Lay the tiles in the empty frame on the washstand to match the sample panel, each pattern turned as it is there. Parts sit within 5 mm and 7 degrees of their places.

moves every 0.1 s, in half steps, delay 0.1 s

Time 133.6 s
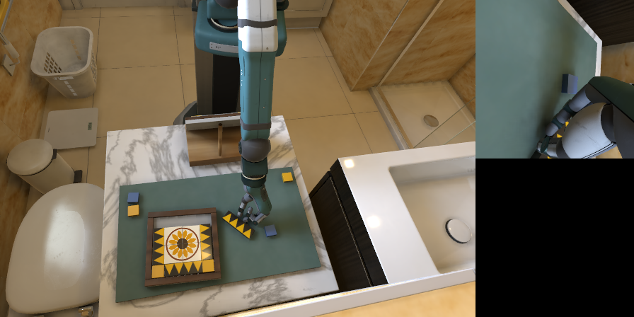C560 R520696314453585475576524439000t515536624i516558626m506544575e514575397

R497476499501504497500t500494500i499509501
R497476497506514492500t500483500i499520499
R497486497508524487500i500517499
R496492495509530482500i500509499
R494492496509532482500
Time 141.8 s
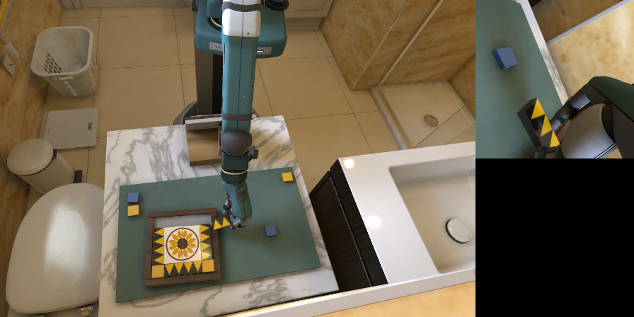C560 R507685309471595485541498409015t515526624i515567625m506545563e506569400

R404496504501516502500
R407504505502516499500
R411512504500516500500
R429520502500512500500
R454524502500508500500
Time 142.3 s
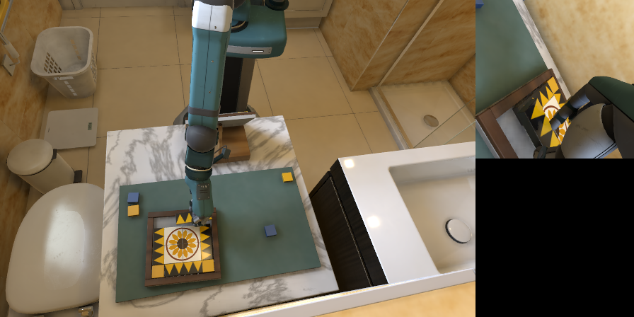C560 R483685310470595490527498404015t515526624i515567625m506545563e495569401

R477516501t502507499
hold
hold
hold
R498506501499494504500
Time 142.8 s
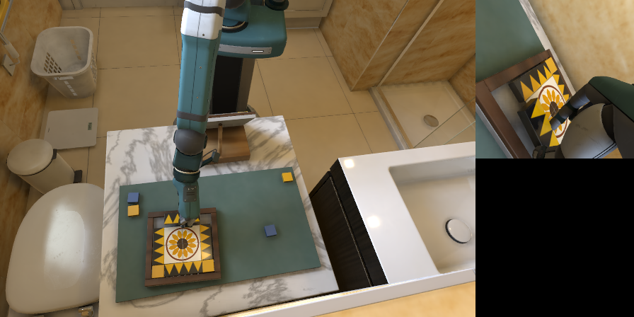C560 R477689310469595491523498403015t516526624i515567625m506545563e492572399

R501512502499490509500
R503514501
R501512497499498503500
R501506496
R501502497498500501500
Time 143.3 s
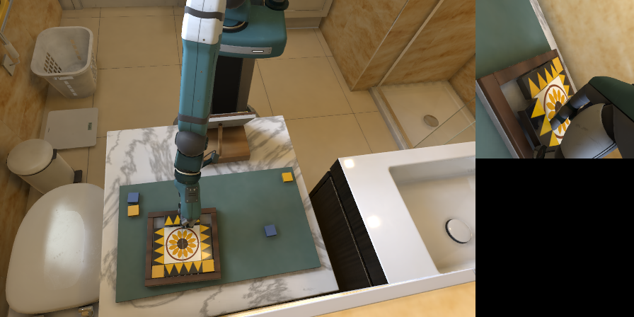C560 R477691310466593489528499404015t516526624i515567625m506545563e493574398

R501502502488500502500
R501504504480500502500t500505499i500495499
R501504504486500502500t500502500i500498500
Rt500499500i500501500
Rt500496500i500503500
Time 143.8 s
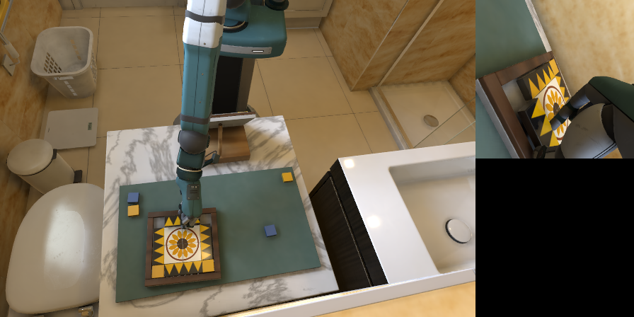C560 R477692310464591479528489405016t516526624i515567626m506545563e493574398

Rt501495500i501504500
R498502501
Ri500502500
Rt501496501
Rt501496501
Rt501495501
hold
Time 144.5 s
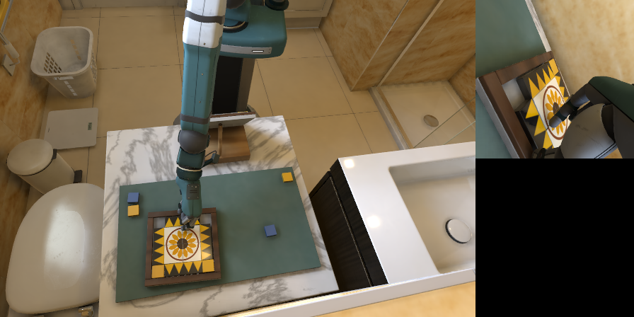C560 R477692310464591479528489405021t515522625i515572626m506545563e493574398

hold
R507492496501502496500t502495500
R518480492503504491500t502493500i500503500m500499502
R547474497506504487500t500497500m500499506
R576478507508502485500t499501500m500498507
R588484518508500485500m500499507
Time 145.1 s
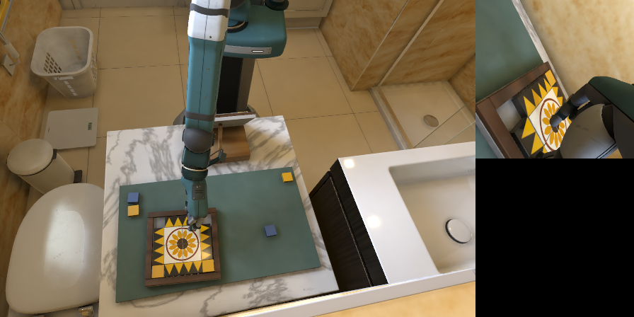C560 R484688309470594483525491404028t517516625i515574626m506544566e495571399

R590488525506498487500t499502500m500500506
R590490532504496488500
R592494535504496488500
R590496536505496490500
R588498538507494489500
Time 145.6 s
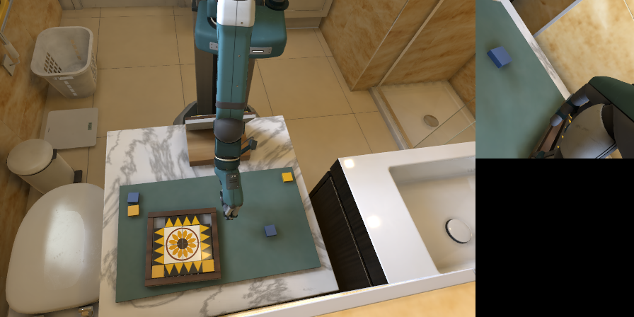C560 R509685318482598487527492404026t516519625i515575626m506543574e505565403

R589500540507494489500m500500501
R588500543505496490500
R588500543505496490500
R586502545505496490500
R585504548507496489500
